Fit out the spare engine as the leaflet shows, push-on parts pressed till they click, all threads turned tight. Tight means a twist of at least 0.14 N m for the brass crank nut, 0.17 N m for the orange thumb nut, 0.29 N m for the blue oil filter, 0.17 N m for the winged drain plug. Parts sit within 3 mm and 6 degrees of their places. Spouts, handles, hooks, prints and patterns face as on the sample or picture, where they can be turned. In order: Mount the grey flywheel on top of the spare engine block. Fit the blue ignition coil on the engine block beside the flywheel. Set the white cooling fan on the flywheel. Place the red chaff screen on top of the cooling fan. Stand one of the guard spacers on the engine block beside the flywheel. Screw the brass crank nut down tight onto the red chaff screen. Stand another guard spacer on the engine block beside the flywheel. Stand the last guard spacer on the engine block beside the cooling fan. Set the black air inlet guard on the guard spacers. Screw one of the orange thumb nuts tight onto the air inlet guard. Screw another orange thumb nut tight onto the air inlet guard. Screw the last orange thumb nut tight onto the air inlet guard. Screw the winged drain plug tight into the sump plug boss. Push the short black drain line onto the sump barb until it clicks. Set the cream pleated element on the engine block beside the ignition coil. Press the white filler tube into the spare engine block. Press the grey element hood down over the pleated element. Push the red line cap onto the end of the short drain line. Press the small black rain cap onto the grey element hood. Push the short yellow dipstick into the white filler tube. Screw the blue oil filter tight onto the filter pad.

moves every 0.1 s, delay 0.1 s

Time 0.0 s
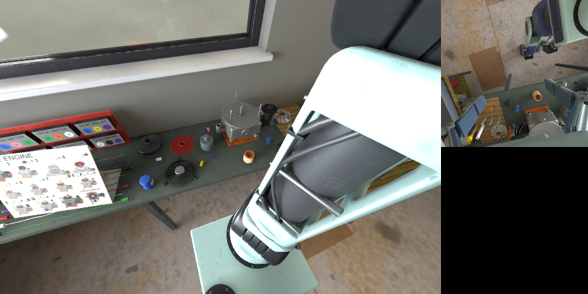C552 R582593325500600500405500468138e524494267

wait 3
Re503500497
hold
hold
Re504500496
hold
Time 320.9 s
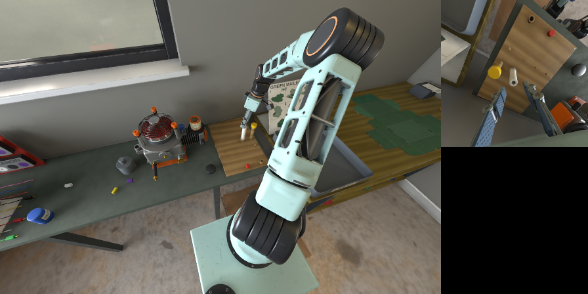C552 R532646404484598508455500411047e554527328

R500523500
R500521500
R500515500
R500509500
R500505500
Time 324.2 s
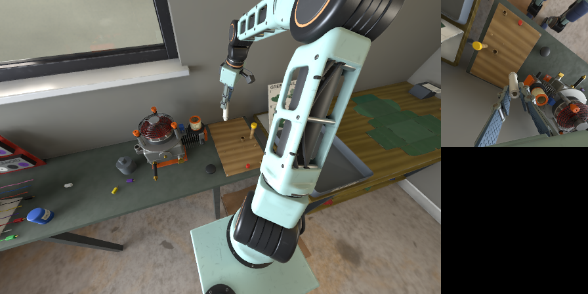C552 R502608397485599508454500411022e537509313

R448484488e481496497
R447483488e481497498
R448483488500501500500e481498499
R447483488
R448483488
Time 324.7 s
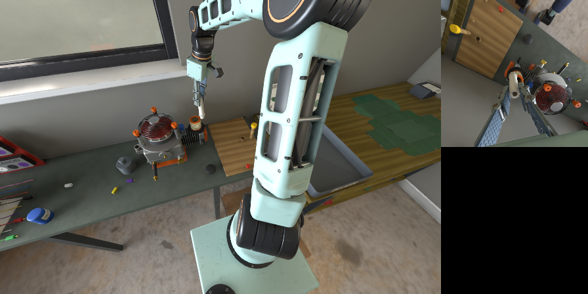C552 R473599390485599508454500411022e526506311

R448483488
R447483488
R448483488
R448483488
R448483488
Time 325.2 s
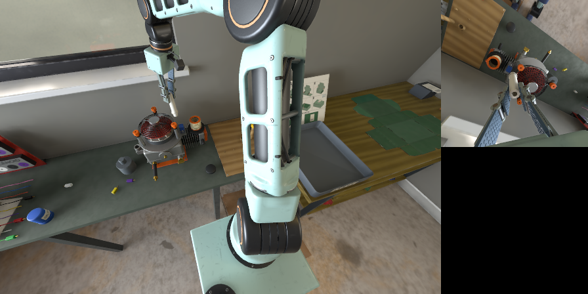C552 R445589384485599508454500411022e513508314

R448483488
R448483488
R447483488
R447485488
R448489488
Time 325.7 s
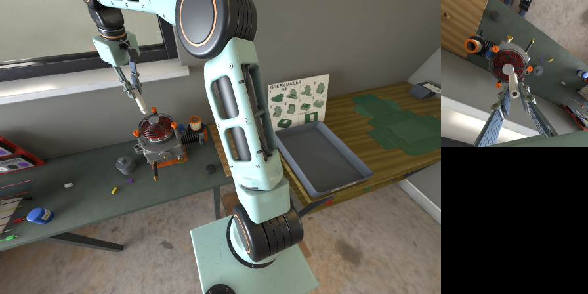C552 R416580377485599507454500411022e496515318

R450504488
R456521490
R472539495
R487549498e502507508
R497555500
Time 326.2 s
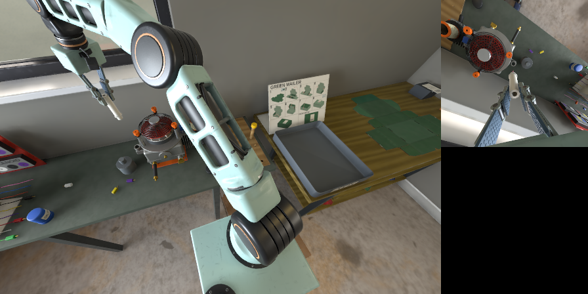C552 R393586372486599507454500411022e477528320

R500557500
R501556500
R501552500
R500543500
R500535500
